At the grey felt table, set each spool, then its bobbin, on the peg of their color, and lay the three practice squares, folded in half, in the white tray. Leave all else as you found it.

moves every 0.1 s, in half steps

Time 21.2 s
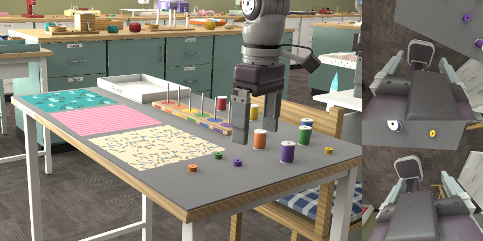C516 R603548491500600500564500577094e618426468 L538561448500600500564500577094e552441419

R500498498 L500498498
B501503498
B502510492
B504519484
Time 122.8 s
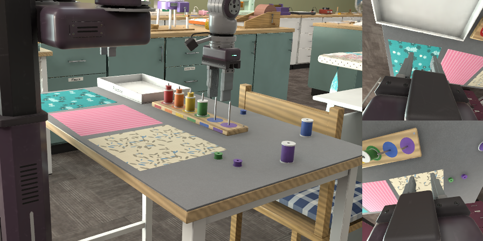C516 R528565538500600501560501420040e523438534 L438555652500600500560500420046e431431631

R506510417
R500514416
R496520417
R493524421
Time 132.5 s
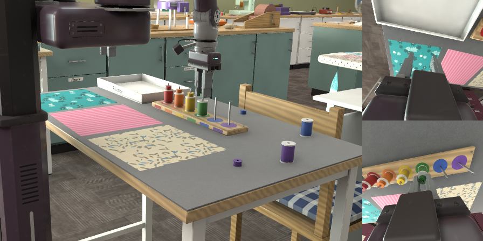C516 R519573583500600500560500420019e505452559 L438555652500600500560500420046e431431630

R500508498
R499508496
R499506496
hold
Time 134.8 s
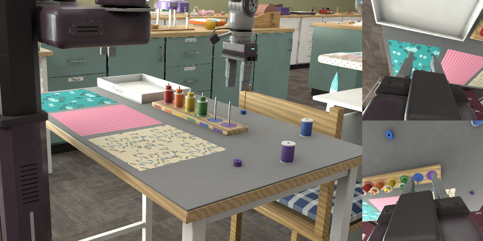C516 R545564571499600500560501420046e519447546 L438555652500600500560500420046e431431630

R583500461
R585502460
R585502460
R583500459
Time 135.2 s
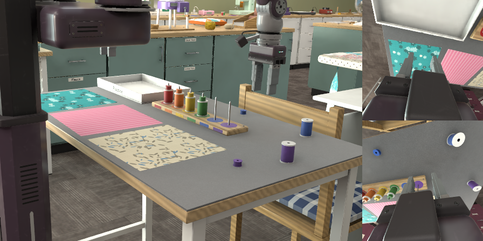C516 R563564563499600500560501420046e528452540 L438555652500600500560500420046e431431630

R583500459
R583502461
R583506461
R573522465
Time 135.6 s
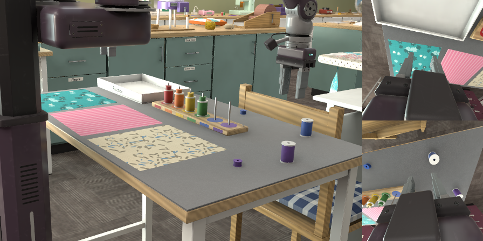C516 R581565555499600500560501420046e537459534 L438555652500600500560500420046e431431630

R558542472
R537550482
R518544492
R505528497
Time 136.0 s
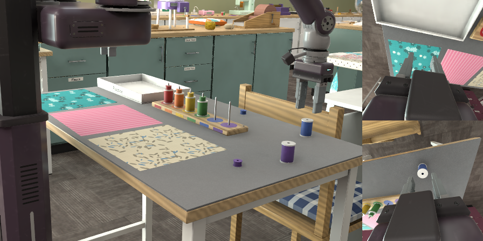C516 R590573552499600500560500420046e542471532 L438555652500600500560500420046e431431630

hold
hold
R498500500500500498500
hold
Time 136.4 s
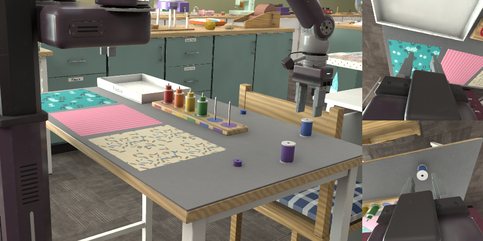C516 R590576552500600500560500420046e542472532 L438555652500600500560500420046e431431630

hold
R500504498
R498512498
R498524498
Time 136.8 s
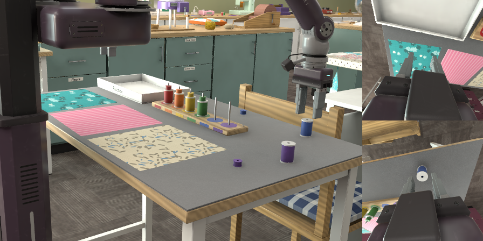C516 R590577552500600500560500420046e542473532 L438555652500600500560500420046e431431630

R498534498
R498536498
R498536500
R500528500
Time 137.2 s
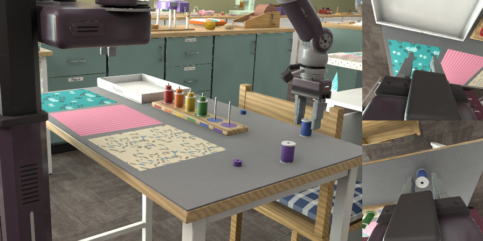C516 R590585551500600500560500420046e543481532 L438555652500600500560500420046e431431630

R498518500
hold
R498500500
hold
hold
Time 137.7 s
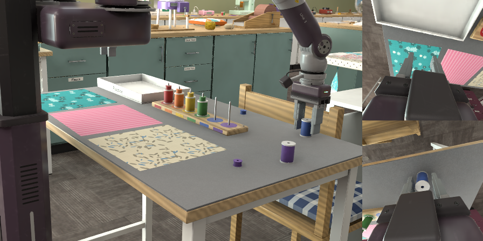C516 R590588552500600500560500420046e543483532 L438555652500600500560500420046e431431630

R498498498500500500497
hold
R498498498500500500497
hold
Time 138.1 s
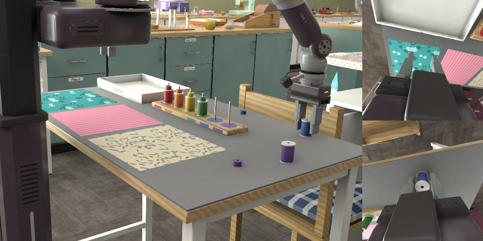C516 R590588551500600500560500420040e543483532 L438555652500600500560500420046e431431630

R498498500500500500497
hold
R498498500500500500497
hold
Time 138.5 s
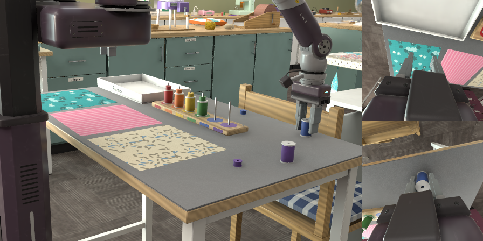C516 R590588552500600500560500420034e543483533 L438555652500600500560500420046e431431630

R498498498500500500497
hold
R498498498500500500497
hold
R500498500500500498497
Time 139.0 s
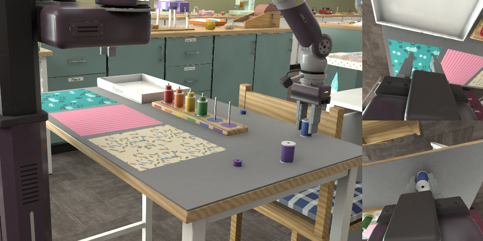C516 R590588551500600500560500420031e543483532 L438555652500600500560500420046e431431630

hold
hold
hold
R498486498
R498470498
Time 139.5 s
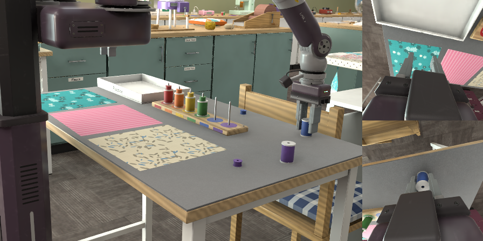C516 R590587551501600500560499420031e543482532 L438555652500600500560500420046e431431630

R498448500
R496432499
R494420501
R487418503500500502500
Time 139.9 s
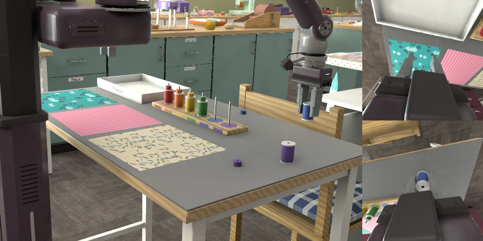C516 R590574552501600500560499420031e541470532 L438555652500600500560500420046e431431630

R467426509
R447442515
R432464520
R421482523
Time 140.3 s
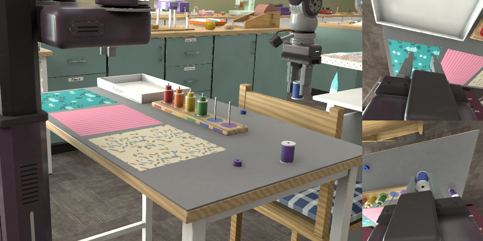C516 R580562555501600500560499420031e535455534 L438555652500600500560500420046e431431630

R417492524
R417496524
R417500524
R417500524
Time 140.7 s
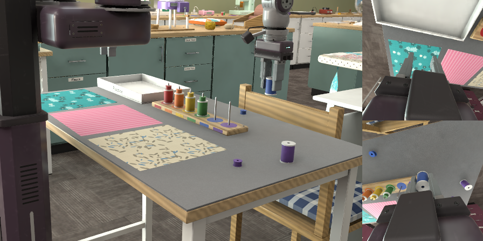C516 R565561559501600500560499420031e527448538 L438555652500600500560500420046e431431630

R417498524
R417498524
R419500525
R419500525
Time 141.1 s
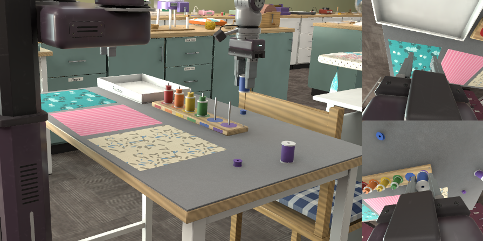C516 R545561565501600500560499420031e518443543 L438555652500600500560500420046e431431630

R421504521
R430506519
R447510515
R463510510
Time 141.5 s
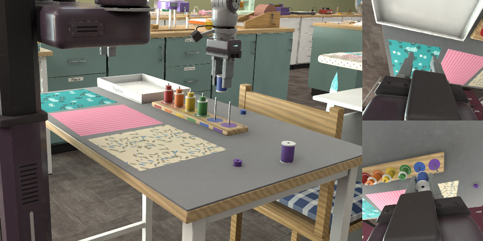C516 R532562569501600499560499420031e511442548 L438555652500600500560500420046e431431630

R481506504
hold
hold
R498500498
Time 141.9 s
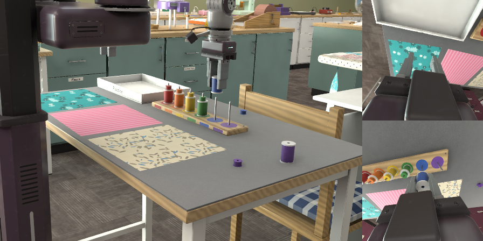C516 R529563570500600500560500420031e510442549 L438555652500600500560500420046e431431630

R498504500
R498506500
R498508500
R498510500
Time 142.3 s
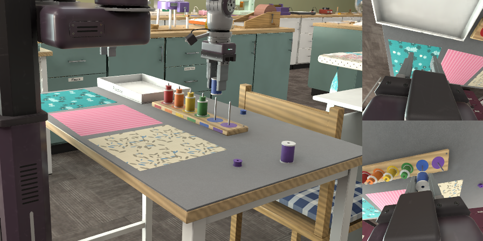C516 R528565571500600500560500420031e510444549 L438555652500600500560500420046e431431630

R498510498
R500510498
R500510498
R498510498
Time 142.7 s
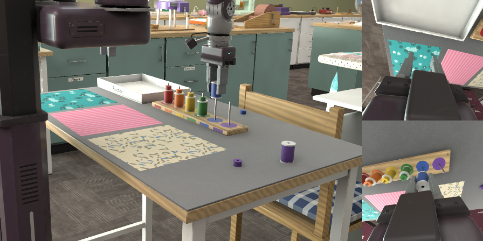C516 R528567571500600500560500420031e511446550 L438555652500600500560500420046e431431630

R498510498
R498510498
R500510498
R500510498
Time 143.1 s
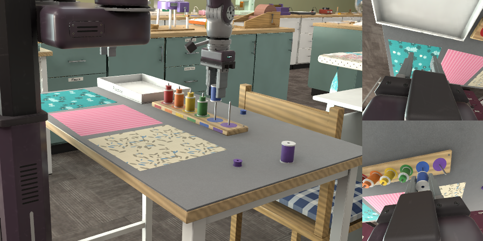C516 R528570571500600500560500420031e511448551 L438555652500600500560500420046e431431630

R499510496
R498510498
R498510498
R498510498
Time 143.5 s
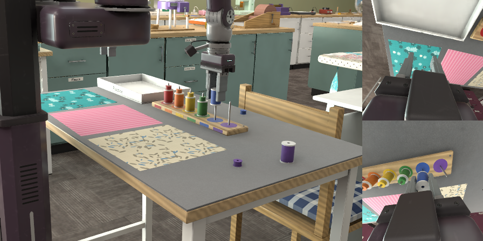C516 R528572571500600500560500420031e512450552 L438555652500600500560500420046e431431630

R498510498
R500508498
R500508498
R500510498
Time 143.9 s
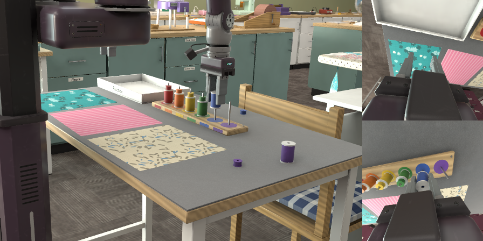C516 R528575571500600500560500420031e513452552 L438555652500600500560500420046e431431630

R498510498
R498510498
R500510498
R500510498
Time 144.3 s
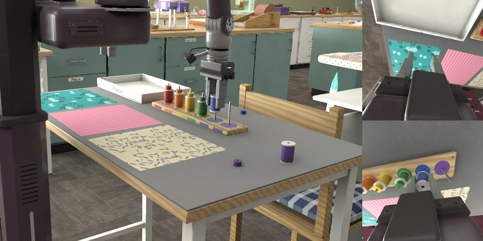C516 R528577571500600500560500420031e513454553 L438555652500600500560500420046e431431630

R498510498
R498510498
R500508498
R500508498
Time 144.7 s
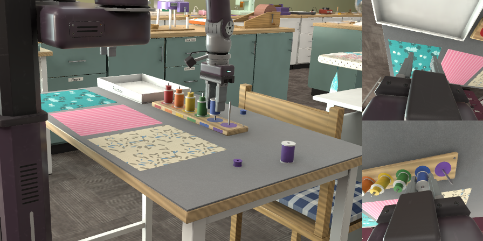C516 R528580571500600500560500420031e514456554 L438555652500600500560500420046e431431630

R498510498
R498510498
R500510498
R500510498
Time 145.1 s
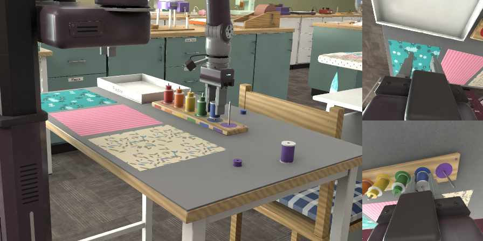C516 R528582571500600500560500420031e514459554 L438555652500600500560500420046e431431630

R498506498
R498502498
hold
hold
hold
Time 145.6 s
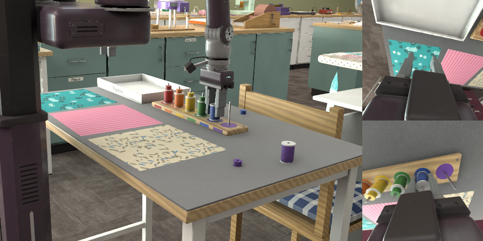C516 R528584571500600500560500420031e515460554 L438555652500600500560500420046e431431630

R500498498500500500509
hold
hold
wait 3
R498490498
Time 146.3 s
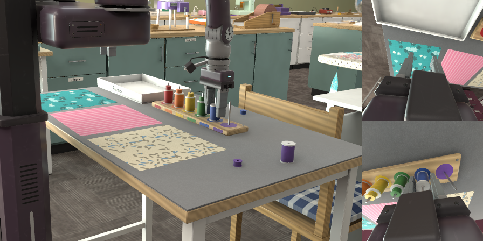C516 R528583571500600500560500420040e515460554 L438555652500600500560500420046e431431630

R498478498
R500458498
R498436498
R505426507
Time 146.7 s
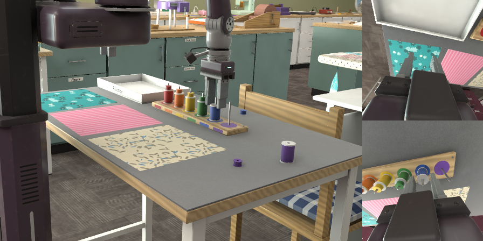C516 R528575571500600500560500420040e513452552 L438555652500600500560500420046e431431630

R516428520
R530446540
R544476559
R552496569
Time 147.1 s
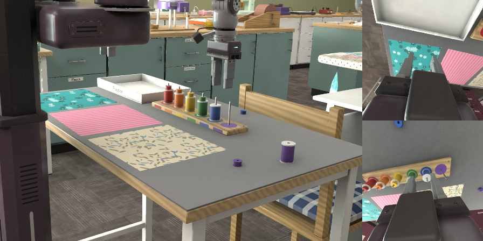C516 R534564579500600500560500420040e512446552 L438555652500600500560500420046e431431630

R554502571
R554502571
R554502571
R553512567
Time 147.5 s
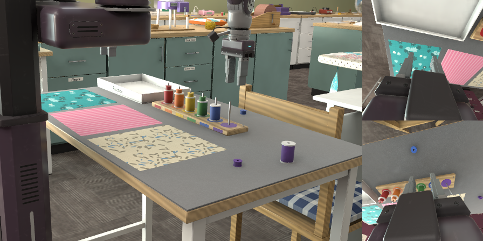C516 R546565595500600499560499420040e516456559 L438555652500600500560500420046e431431630

R548532562
R535552545
R519568525
R508566508
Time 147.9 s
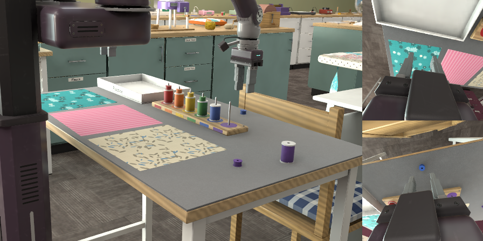C516 R553575606499600499560499420040e520473564 L438555652500600500560500420046e431431630

R502552500
R500530498
hold
hold
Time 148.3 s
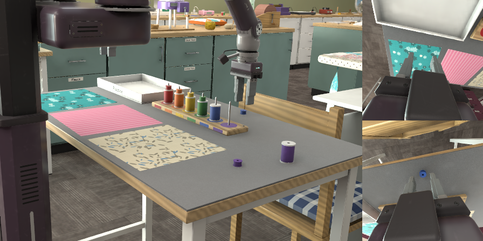C516 R554582606500600499560499420040e520481564 L438555652500600500560500420046e431431630

hold
R499504496502500500497
R499510496
R499518496
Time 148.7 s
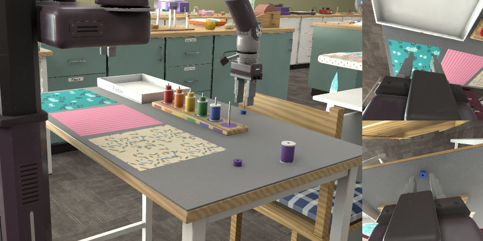C516 R554583606500600500560500420037e520481564 L438555652500600500560500420046e431431630

R498524498500500498497
R498526498
R498524498500500500497
R500518498
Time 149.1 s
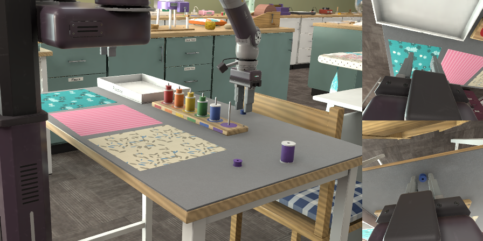C516 R553589606500600500560500420031e520487564 L438555652500600500560500420046e431431630

R500512498
hold
hold
hold
